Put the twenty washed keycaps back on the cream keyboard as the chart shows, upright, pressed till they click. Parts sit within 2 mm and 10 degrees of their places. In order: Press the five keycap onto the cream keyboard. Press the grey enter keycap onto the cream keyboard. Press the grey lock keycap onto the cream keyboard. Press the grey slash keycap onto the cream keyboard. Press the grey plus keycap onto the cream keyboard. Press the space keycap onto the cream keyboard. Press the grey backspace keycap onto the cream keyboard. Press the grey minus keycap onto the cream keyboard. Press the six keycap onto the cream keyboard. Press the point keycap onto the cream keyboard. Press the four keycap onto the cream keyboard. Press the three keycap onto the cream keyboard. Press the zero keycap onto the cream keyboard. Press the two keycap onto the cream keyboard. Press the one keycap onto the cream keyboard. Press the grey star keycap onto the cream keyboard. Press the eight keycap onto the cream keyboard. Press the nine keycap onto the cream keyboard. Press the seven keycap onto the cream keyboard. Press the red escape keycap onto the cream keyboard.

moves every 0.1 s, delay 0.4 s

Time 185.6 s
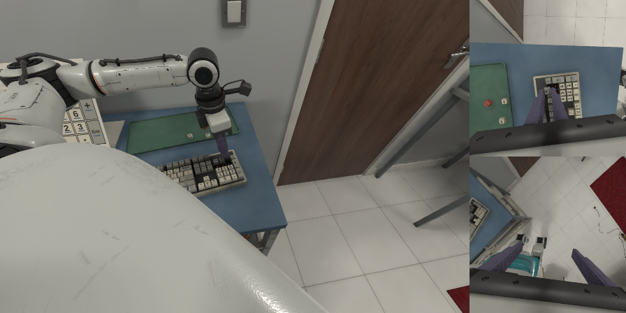C548 R580517246500600500575500434128e594473176 L494604350511599504532500405017e413540333 E541549

L498514499501500501500
L499513499
L500509500
L500506500
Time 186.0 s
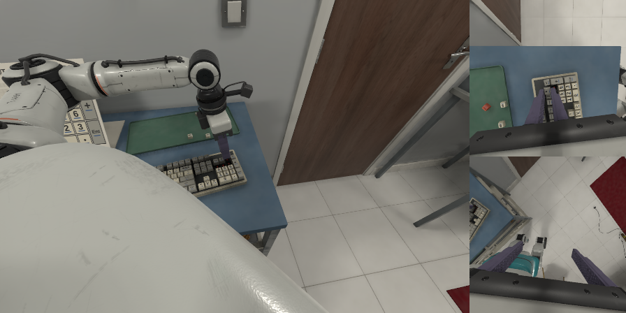C548 R580517246500600500575500434128e595473176 L494605350512599503531499405017e412540333 E541549

L500503501500500500510
L499502501500500500505
hold
hold
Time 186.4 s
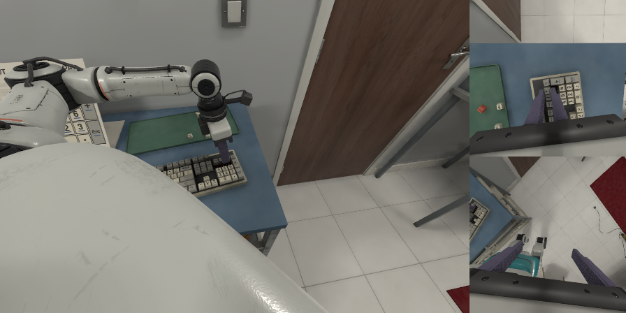C548 R580517246500600500575500434128e594473176 L494610349511599504531500405017e412541333 E541549

hold
hold
hold
hold
L500499500
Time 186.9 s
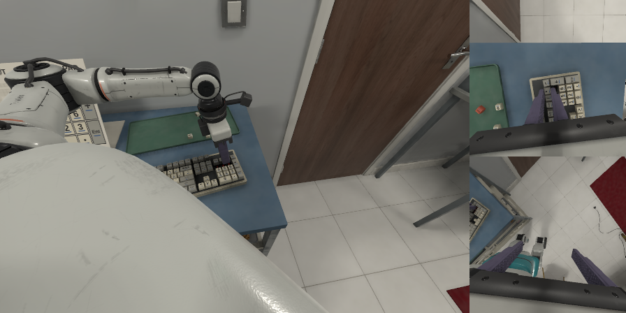C548 R580517246500600500575500434128e595473176 L494610349511599504531500405017e412541333 E541549

L500495500
L502491500
L508493502
L513497504
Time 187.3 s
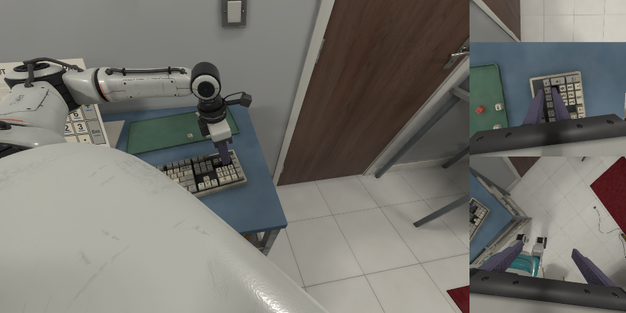C548 R580517246500600500575500434128e595473176 L493610350511599504531500405022e412541333 E541549

L510499504
L504500502
hold
L500500500500500500484
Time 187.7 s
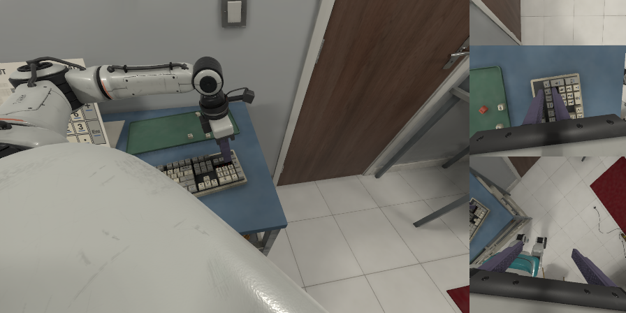C548 R580517246500600500575500434128e595473176 L497608350511599504531500405022e415542335 E541549

hold
hold
hold
L499501500
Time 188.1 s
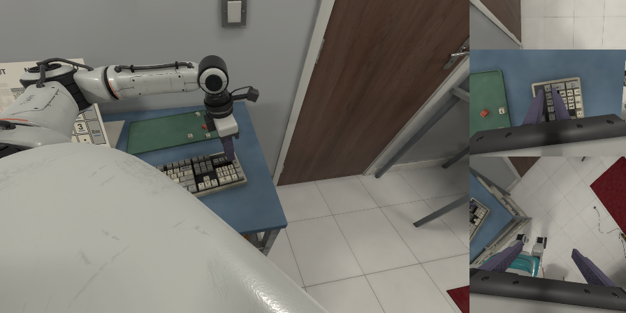C548 R580517246500600500575500434128e595473176 L498608351511599504531500405022e416543335 E541549

L499506500
L500510500
hold
L500507500500500500500
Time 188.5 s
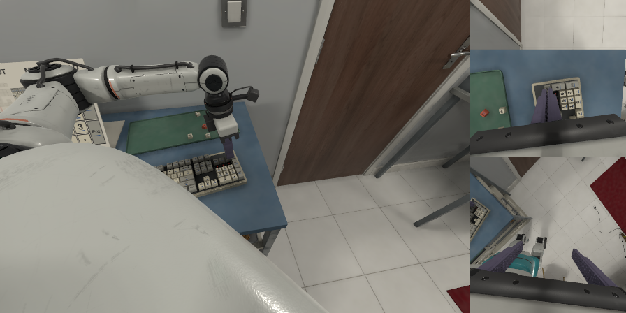C548 R580517246500600500575500434128e595473176 L497608351511599504531500405002e416543335 E541549

hold
hold
L500494500
L498482501500500500523
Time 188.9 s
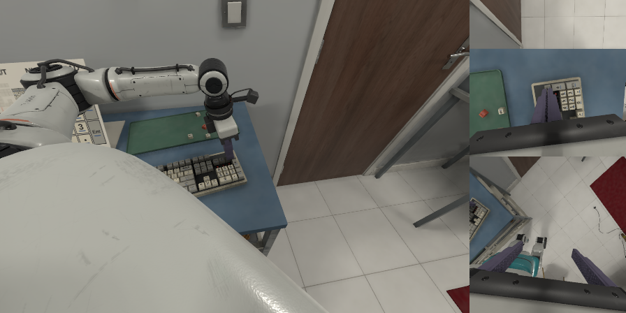C548 R580517246500600501575500434128e595473176 L497609351511599504531501405002e416543335 E541549

L491478508500500501500
L482485514
L473492523499500502500
L465496529499500503500
L461498532499501503500
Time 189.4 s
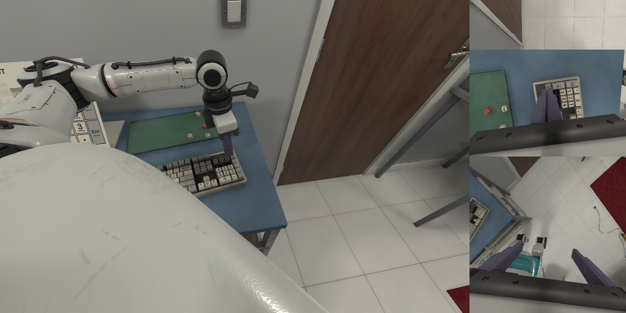C548 R580517246500600500575500434128e594473176 L495603352510599504531501405008e415541335 E541549

L459500534499501503500
L458503535499500504500
L459507533499500504500
L465512529500500503500
